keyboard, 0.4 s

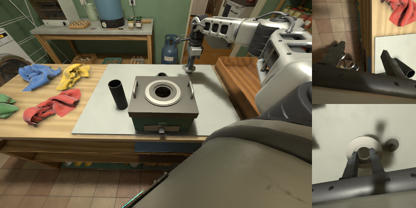R 193 358 587, 0 100 0, -1 0 100, 25. L -405 183 93, -14 97 21, 29 -16 94, 81. Base. Head -34 50. Camera 472, 0 77 64, 100 0 0

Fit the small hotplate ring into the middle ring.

R> a32 r57 s49 q17 z4
